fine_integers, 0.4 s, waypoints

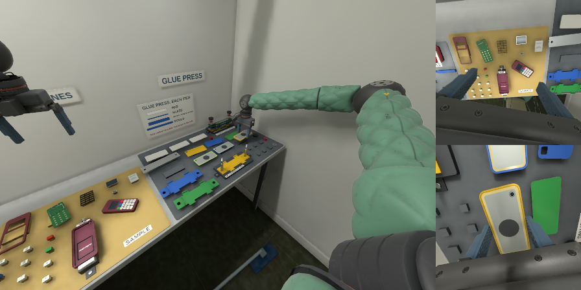R 824 -493 58, 0 0 -100, 93 38 0, 62. L 677 298 322, 0 0 -100, 0 -100 0, 110. Base. Camera 144 -35 550, 75 -31 -59, -38 -92 0
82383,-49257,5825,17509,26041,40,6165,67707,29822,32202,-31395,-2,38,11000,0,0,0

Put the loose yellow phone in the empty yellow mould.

76431,-44161,11824,17896,25872,45,5514,67625,29833,32261,-31408,-2,12,11000,19,-13,0
